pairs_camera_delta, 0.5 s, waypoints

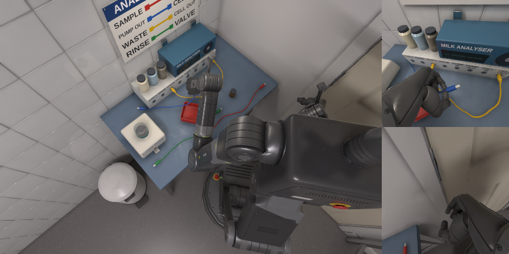R 502 -125 950, -19 -37 91, 98 -1 20, 9, tips 17 30 106, 18 64 107, 6 44 74, -10 40 66, -22 39 60. L 44 -195 1006, 34 -1 94, 93 15 -34, 0, tips 17 -37 106, 19 -53 108, 6 -45 62, -10 -42 56, -22 -41 51. Base. Camera 958, 1 -38 -93

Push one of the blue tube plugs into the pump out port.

R: position x=+0 y=+0 z=+0 grip=+1 thumb thumb_x=+0 thumb_y=+0 thumb_z=+0 index index_x=+0 index_y=+0 index_z=+0 middle middle_x=+0 middle_y=+0 middle_z=+0 ring ring_x=+0 ring_y=+0 ring_z=-1 little little_x=+0 little_y=+0 little_z=+0 | L: position x=+24 y=-35 z=+38 rotation rx=-1.0 ry=-10.2 rz=-32.7 grip=+1 thumb thumb_x=+1 thumb_y=-7 thumb_z=-3 index index_x=+1 index_y=+6 index_z=-4 middle middle_x=+0 middle_y=+1 middle_z=+0 ring ring_x=+0 ring_y=+0 ring_z=+0 little little_x=+0 little_y=+0 little_z=+0 | base forward=+0 left=+0 turn_left=+0.0
